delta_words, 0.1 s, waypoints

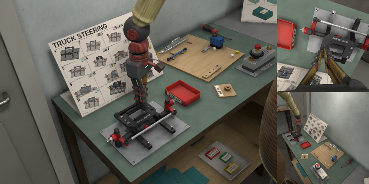R -32 664 818, 0 100 0, -55 0 -84, 8. Base. Camera 1621, -4 61 79, 100 7 0

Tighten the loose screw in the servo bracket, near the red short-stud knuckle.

R right 3 away 2 cw 33 close 1 B501500500
